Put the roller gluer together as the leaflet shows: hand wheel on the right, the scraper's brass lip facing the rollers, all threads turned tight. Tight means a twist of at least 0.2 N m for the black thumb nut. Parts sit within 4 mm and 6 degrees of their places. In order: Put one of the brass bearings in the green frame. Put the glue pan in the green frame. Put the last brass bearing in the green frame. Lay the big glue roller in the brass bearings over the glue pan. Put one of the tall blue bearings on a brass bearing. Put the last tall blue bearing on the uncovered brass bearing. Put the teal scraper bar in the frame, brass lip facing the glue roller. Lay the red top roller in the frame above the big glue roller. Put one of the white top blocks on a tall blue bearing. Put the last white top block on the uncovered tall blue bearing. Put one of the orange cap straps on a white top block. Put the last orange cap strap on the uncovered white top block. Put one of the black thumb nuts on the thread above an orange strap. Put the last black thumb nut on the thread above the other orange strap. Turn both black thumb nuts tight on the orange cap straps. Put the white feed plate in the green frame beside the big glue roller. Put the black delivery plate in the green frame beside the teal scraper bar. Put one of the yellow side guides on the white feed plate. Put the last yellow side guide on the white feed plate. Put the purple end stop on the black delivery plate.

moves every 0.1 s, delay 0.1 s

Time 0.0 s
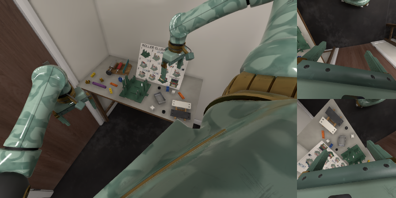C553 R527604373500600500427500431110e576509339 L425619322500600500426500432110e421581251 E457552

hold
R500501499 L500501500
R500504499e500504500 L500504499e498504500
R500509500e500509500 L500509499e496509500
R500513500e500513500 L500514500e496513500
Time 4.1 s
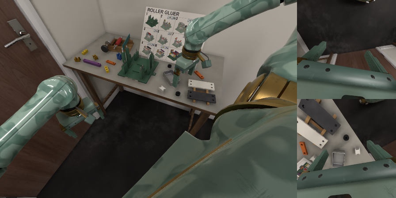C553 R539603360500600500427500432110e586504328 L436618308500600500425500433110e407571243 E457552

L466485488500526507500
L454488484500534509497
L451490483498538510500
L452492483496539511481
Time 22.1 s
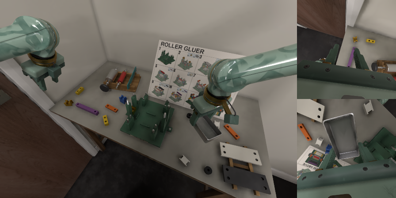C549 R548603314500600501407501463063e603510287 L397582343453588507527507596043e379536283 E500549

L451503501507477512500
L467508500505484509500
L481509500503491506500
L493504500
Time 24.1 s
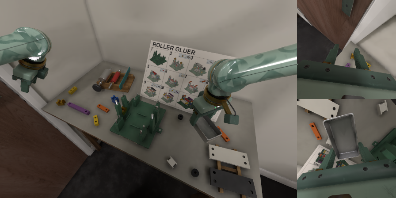C549 R548603314500600501407501463063e603510287 L378585344439579497494500600043e378537282 E500549

B503510474
B506516457
B508521447
B508522445
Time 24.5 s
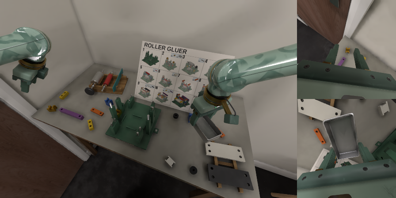C549 R548603314500600501407501463063e603510289 L378585344439579497494499600043e378537279 E500549

B507519450
B505514463
B503508481
hold
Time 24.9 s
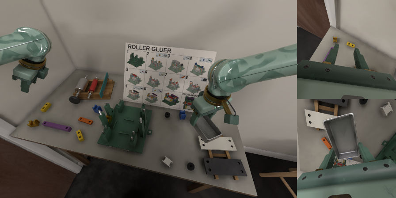C549 R548603314500600501407501463063e603510288 L378585344439579496494500600043e378537281 E500549

hold
hold
hold
hold
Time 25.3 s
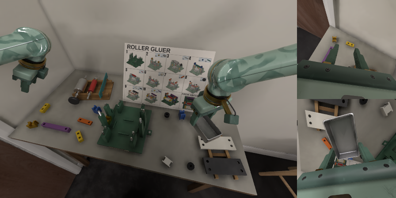C549 R548603314500600501407501463063e603510287 L378585344439579497494499600043e378537282 E500549

L515501512
L532503524
L543508532
L547514535
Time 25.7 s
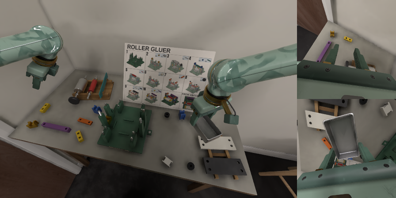C549 R548603314501600501407501463063e603510287 L387586351439579496494500600043e384537288 E500549

L545520534
L539523529501500500500
L527524520
L515521511
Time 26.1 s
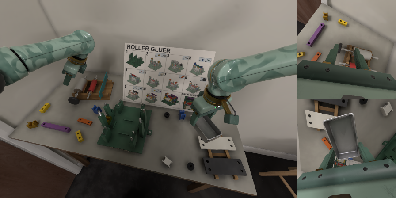C549 R548603314500600501407501463063e603510287 L405595365439579496493500600043e405542302 E500549

L506512504
L501503501
hold
L500500499
L500500499 B500501501
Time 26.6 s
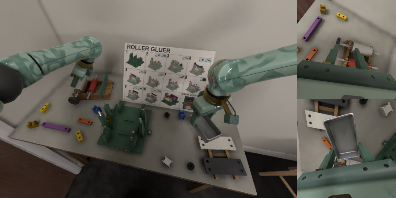C549 R548603314500600501407501463063e603510287 L408600367439579496493499600043e412546304 E500549

B496505511
B488513528
B481521544
B477526555
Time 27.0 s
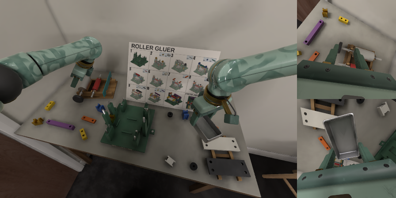C549 R547603314500600501407500463063e602510286 L408600367438579496493500600043e410546303 E500549

B476527556
B479523549
B485517536
B493508518
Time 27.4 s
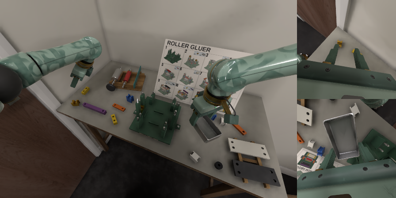C549 R548603314501600501407501463063e604510287 L408600367439579496493499600043e412546304 E500549

hold
hold
hold
hold
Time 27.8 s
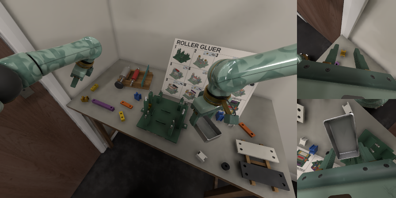C549 R547603314500600501407501463063e603510287 L408600367439579496493499600043e411546304 E500549

hold
hold
hold
hold
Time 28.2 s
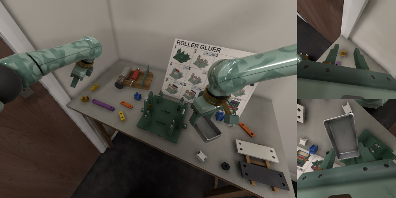C549 R548603314500600501407501463063e603510287 L408600367439579496493499600043e411546304 E500549

hold
hold
R503498500
R508496502500501500500
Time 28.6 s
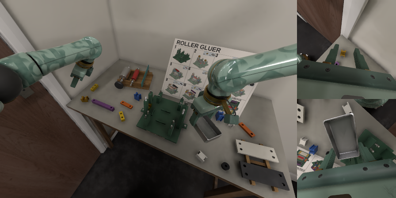C549 R548603314500600501407501463063e603510287 L408600367439579496493499600043e411546304 E500549

R515494503500502500500
R522492504500503500500
R529489505500504500500e515493482
R534487505500505500500e516491478
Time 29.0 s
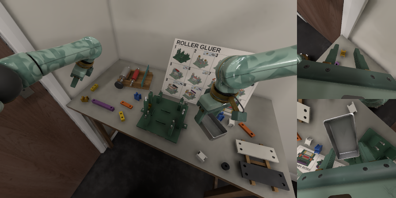C549 R554601316500600501406500466063e608510283 L408600367439579496493499600043e411546304 E500549

R538485503500506499500e518493475
R541484501500506499500e519494472
R543483499500507499500e519495470
R543483496499507499500e518496469
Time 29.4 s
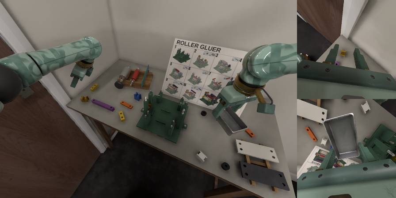C549 R570595317500600501403500474063e616507271 L408600367439579496493499600043e411546304 E500549

R543484493499507500500e516497468
R542486489500508499500e515499467
R539489486500507499500e514501467
R536492483499507499500e513504468
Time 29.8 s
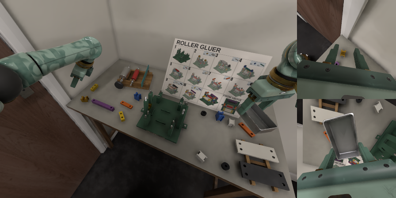C549 R589588315500600501401500485063e624506256 L408600367439579496493499600043e411546304 E500549

R532495481499506499500e512508470
R528500480500505499500e512511469
R522505478e511515472
R513510478e511524477
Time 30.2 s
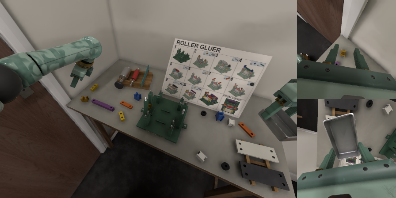C549 R603586307500600501400500494063e630511242 L408600367439579496493499600043e411546304 E500549

R502516481499497500500e512537483
R492518487499494500500e511547491
R486515493499492499500e508549499
R482512497499491499500e505542506
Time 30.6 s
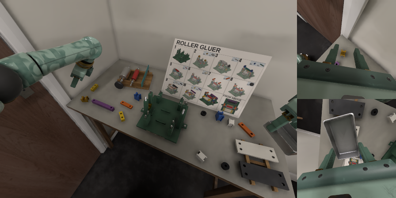C549 R604594299499600501401500489063e636531234 L408600367439579496493499600043e411546304 E500549

R479510500500489500500e500534511
R477509502500488500500e499528514
R475507504500487500500e497524518
R473504506500485500500e495518523
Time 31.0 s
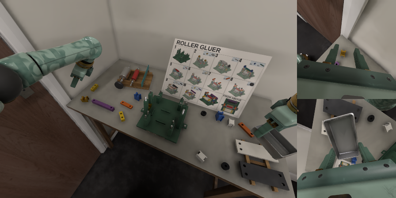C549 R596598299500600501403500474063e636542238 L408600367439579496493499600043e411546304 E500549

R471503506500483500500e494513525
R471501507500483501500e493508526
R472499507500482501500e492505526
R474497506500482500500e492503525
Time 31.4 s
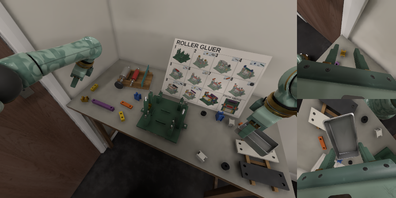C549 R584600302500600501413500451063e633548249 L408600367439579496493499600043e411546304 E500549

R475495506500482500500e492498525
R477494506500482500500e492494523
R480493505500483501500e491494520
R483493504500485501500e492492517
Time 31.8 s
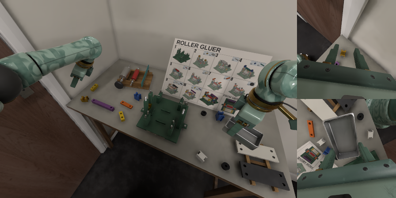C549 R573598306500600501430500429063e629548260 L408600367439579496493499600043e411546304 E500549

R486493504500486500500e493490516
R488493505500487500500e494490514
R491494504500489500500e494492511
R494494502500491500500e496493507
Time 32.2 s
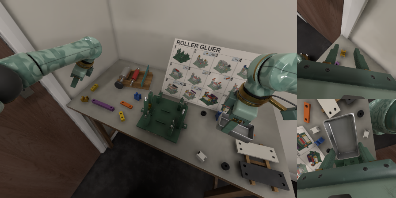C549 R566595308500600500447500415063e626544267 L408600367439579496493499600043e411546304 E500549

R496495501500494500500e497495505
R497497500500497500500e499497503
R498498500500498500500e499498502
hold
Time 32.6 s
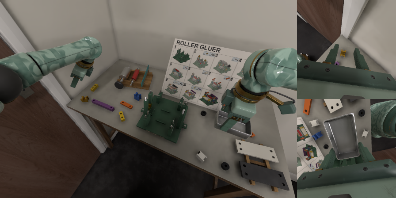C549 R564594309500600500456500410063e625542270 L408600367439579496493499600043e411546304 E500549

hold
hold
R499498502 L500502500
R494488512 L500513500
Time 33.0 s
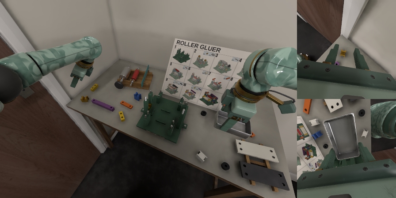C549 R564594309500600500457500410063e625541270 L408600367439579496493499600043e411546304 E500549

R487477524 L501525499
R479471533 L501533500500501500500
R474469538501500500500 L501536501
R470470539 L502530500500501500500
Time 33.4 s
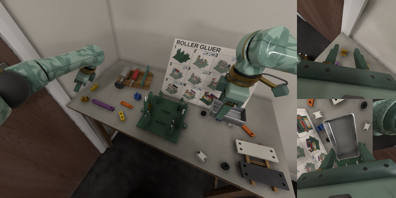C549 R559585318500600499457499410063e619537279 L408610367439579496494499600043e414552304 E500549

R466474538 L501521499
R460480536 L500511499
R456488533 L500503500
R455499525502500500500
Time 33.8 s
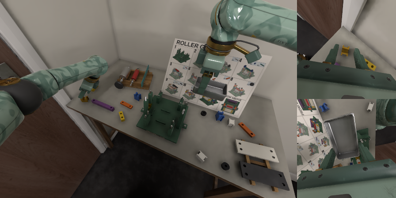C549 R544574335500600500457499410063e602530294 L409620367439579497494500600043e417557304 E500549

R456511517
R459525509
R463536502
R469545496
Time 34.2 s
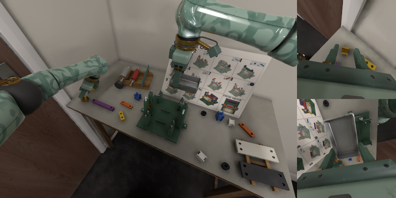C549 R525578344500600501457500410063e584532303 L409620367439579497494500600043e417557304 E500549

R475551491
R482555490
R488555491e493539497
R494550493
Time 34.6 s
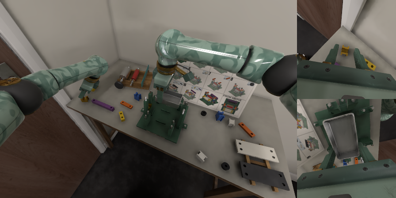C549 R513600342500600501457501410063e576545306 L409620367439579497494500600043e417557304 E500549

R498542496
R500531498501500500500
R500520498
R500509499
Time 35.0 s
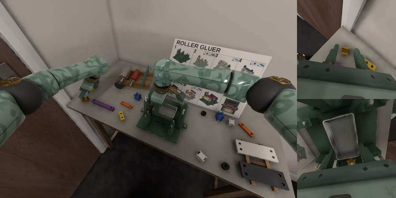C549 R511619341500600501457501410063e574558304 L409620367439579497494500600043e418557304 E500549

hold
hold
R499501498 L500499499500501500500
R498504498 L500501499
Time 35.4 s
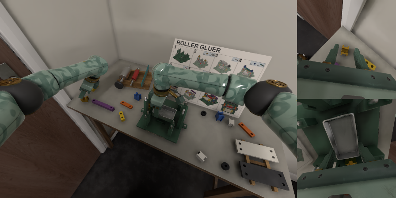C549 R511621341500600502457501410063e574560304 L409620367439579497495500600043e418557304 E500549

R499504498 L500508499500501500500
R500504499 L500515499
R500506500 L500518499
R500507500 L500517499
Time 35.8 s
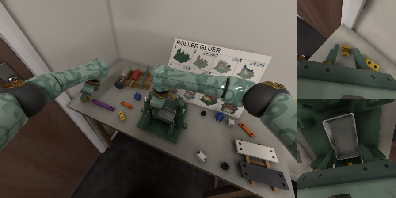C549 R511624340500600502457501410063e573561303 L409625367439579498496500600043e418559303 E500549

R500505499 L500512499
R500503499 L501507500
R500502499 L500503500
L500502499
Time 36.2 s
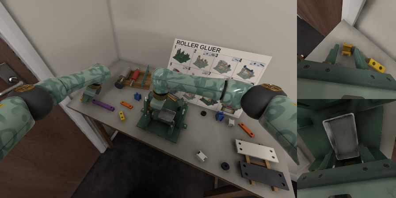C549 R511626340500600501457501410063e573562303 L409630367439579498496500600043e422563303 E500549

hold
hold
L500499500
L500499500500500500460
L500499500500500500460
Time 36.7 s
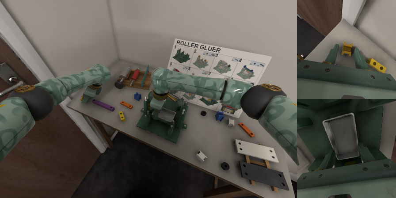C549 R511626340500600501457501410063e573562303 L409630367439579498496500600043e422563303 E500549

L500499500500500500472
hold
hold
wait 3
R500501500500500500510
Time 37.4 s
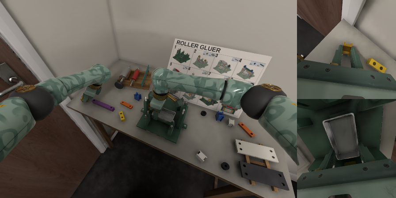C549 R511626340500600501457501410063e573562303 L409630367439579498496500600022e422563303 E500549

hold
hold
hold
R500492499 L501494499
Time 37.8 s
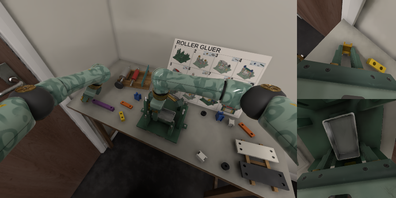C549 R511627340500600501457501410073e572563303 L409630367439579498496500600022e422563303 E500549

R501479499 L501485498500501500500
R502472500 L508480493499504498500
R503472501 L520479484497508495500e471484496
R511476508 L532480476495513493500
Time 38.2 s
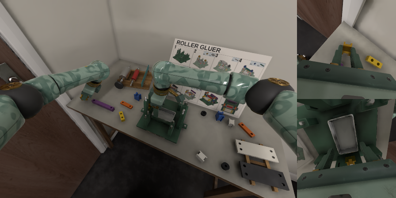C549 R511618340500600501457501410073e574558304 L412624365440580500501501600022e416560303 E500549

R526479518 L542480471494518491500
R540482523 L548481470494522490500
R550485523 L551482470494524490500
R555488518 L553482472494525491500
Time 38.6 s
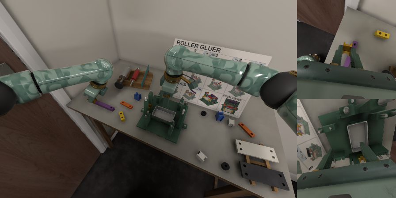C549 R525609348499600501457501410073e580553303 L430616353453588510531506595022e405554300 E500549

R559489512 L555482474496527491500
R560490504 L556483475497529491500
R560492496 L557483477499530492500
R560494489 L558482479501531493500
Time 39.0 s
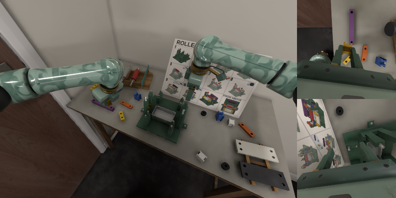C549 R550604352499600501457501410073e595550297 L454608342471593521568504574022e404551300 E500549

R558495482 L559482480502531495500
R555497476 L560482482504531496500
R551499471 L560482484506531496500
R542500471 L559482485507530497500
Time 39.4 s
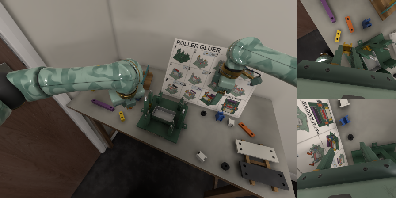C549 R576603344499600502457501410073e613549284 L480600334491593535594496534022e412552303 E500549

R530500474 L559481487508529498500
R518500482 L560482490509527499500e538508506
R507500493 L561483492510526500500
R501500499499501500500 L560484495511524500500
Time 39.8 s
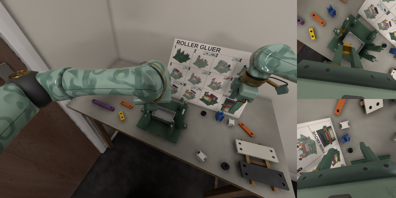C549 R587603334500600502457502410073e624548271 L506593328510588546599493491022e427553307 E500549

L559485498511521500500
L552489500510517500500
L540495502508513500500
L525505502505508500500
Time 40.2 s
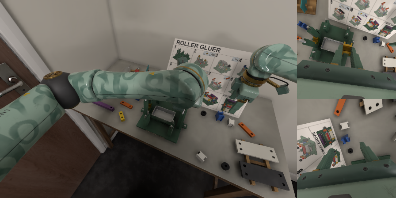C549 R587603334500600501456501410073e624548271 L530587327524581554592498462022e445555307 E500549

L511516502503504500500
L502521501
L499521500
L499514500
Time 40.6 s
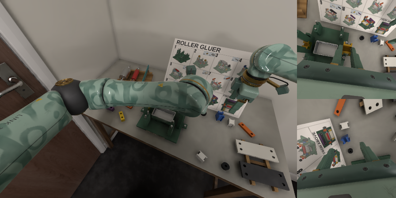C549 R587603334500600501456501410073e624548271 L535594328527579555590500456022e449559305 E500549

L500506499
hold
hold
hold
L499501500
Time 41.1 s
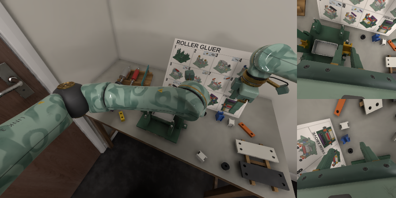C549 R587603334500600501456501410073e624548271 L535597328527579555590500457022e449561304 E500549

L499504501
L500506500
L500507500
L500510499
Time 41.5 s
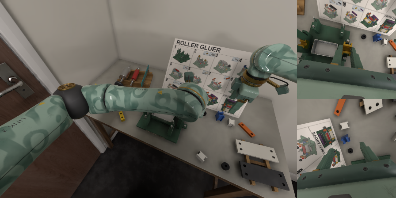C549 R587603334500600501456501410073e624548271 L535599328527579555590500457022e449562304 E500549

L499514499
L500521499
L500528499
L500531499
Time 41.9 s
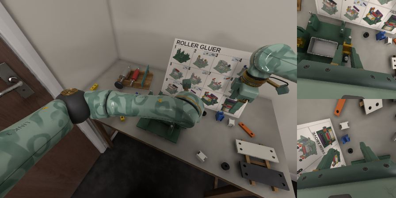C549 R587603334500600501456501410073e624548271 L535608329526579555590500457022e448566303 E500549

L499530499
L500522499
L500515499
L500508499
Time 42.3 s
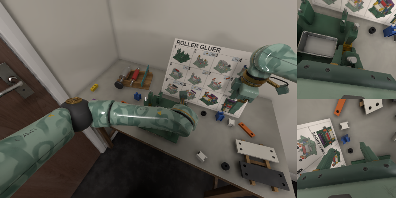C549 R587603334500600501456501410073e624548271 L535619329526579556590500457022e448572300 E500549

L499505499
hold
hold
hold
L500501499499500501510
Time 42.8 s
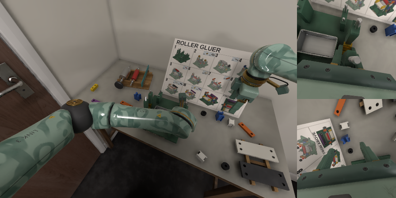C549 R587603334500600501456501410073e624548271 L535621329527579556590500457022e448573300 E500549

L500501499499500501509
L500501499500500500500
L500499500
L499491500
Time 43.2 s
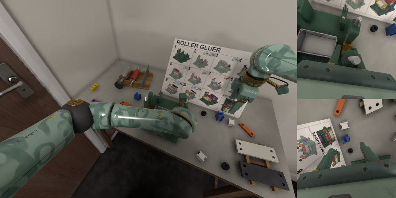C549 R587603334500600501456501410073e624548271 L535622328526579555590500457031e448573300 E500549

L499478500
L500466500
L500457500e500484507
L500457499500499499500
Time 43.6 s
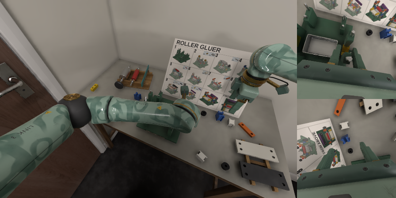C549 R587603334500600501456501410073e624548271 L535610329527579555590500457031e448569302 E500549

L499462500500498499500
L494470506497492495500
L484478514491482489500
L475484521487474485500
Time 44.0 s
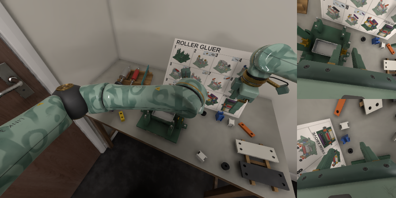C549 R587603334500600501456501410073e624548271 L533595330526579555594493466031e448562304 E500549

L469488524486468482500
L467491523485465481500
L467493521485464481500
L468495520485463482500
